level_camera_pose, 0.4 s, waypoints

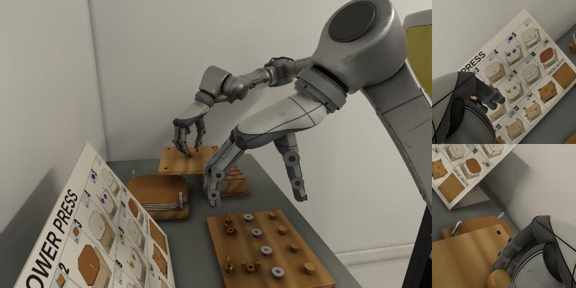R -76 305 816, 0 100 0, -81 0 -59, 21, tips 15 28 134, 26 64 135, 7 65 135, -11 46 60. L 63 197 357, 0 100 0, 100 0 5, 104, tips 9 10 133, 25 -112 135, 6 -113 135, -11 -113 131. Base. Camera 454, 1 33 94, 100 -2 0
R481576454500600500419500441021t500500500i500500500m500500500r500500500 L516549339500600500600500505104t500500500i500500500m500500500r500500500 B500500500

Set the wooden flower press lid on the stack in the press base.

R461579438499600498420498440006t500521494i498490497m499489495
